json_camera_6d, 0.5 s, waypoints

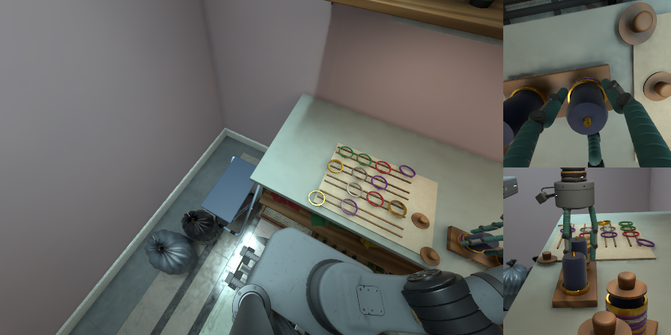R 809 269 683, -1 50 87, -100 6 -4, 68. Base. Camera 788, 0 -49 -87
{"arm": {"position": [0.809, 0.269, 0.683], "rotation": [0.071, 0.867, -0.494, -0.997, 0.059, -0.040], "gripper": 0.068}, "base": [0.000, 0.000, 0.000]}

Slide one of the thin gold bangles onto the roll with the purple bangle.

{"arm": {"position": [0.809, 0.270, 0.686], "rotation": [0.072, 0.867, -0.492, -0.997, 0.060, -0.039], "gripper": 0.064}, "base": [0.000, 0.000, 0.000]}
